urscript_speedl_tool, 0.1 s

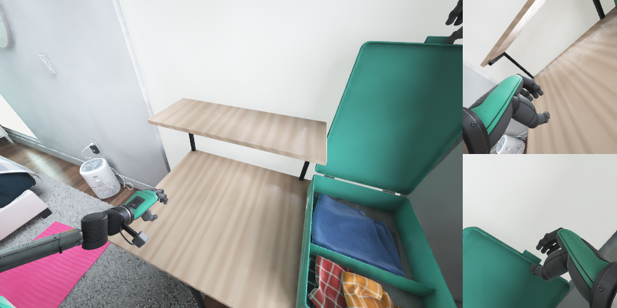R 539 31 522, 24 76 60, 29 -64 71, 36, tips 15 21 125, 21 72 125, 4 72 125, -13 73 122, -27 74 110. L -256 540 362, 6 93 36, -35 36 -86, 40, tips 15 -19 124, 21 -74 125, 4 -75 125, -13 -74 122, -28 -77 109. Base. Head 6 37. Camera 675, 0 63 78, 100 0 0

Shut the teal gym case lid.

speedl(in_tool([0.008, 0.013, 0.014, 0.00, 0.00, 0.00]), a=5) # right
rq_move(160) # right
set_thumb([0.000, 0.000, 0.000]) # right
set_index([0.000, 0.000, 0.000]) # right
set_middle([0.000, 0.000, 0.000]) # right
set_ring([0.000, 0.000, 0.000]) # right
set_little([0.000, 0.000, 0.000]) # right
speedl(in_tool([0.000, 0.000, 0.000, 0.00, 0.00, 0.00]), a=5) # left
rq_move(146) # left
set_thumb([0.000, 0.000, 0.000]) # left
set_index([0.000, 0.000, 0.000]) # left
set_middle([0.000, 0.000, 0.000]) # left
set_ring([0.000, 0.000, 0.000]) # left
set_little([0.000, 0.000, 0.000]) # left
set_base([0.000, 0.000, 0.00])
set_head([0.00, 0.00])
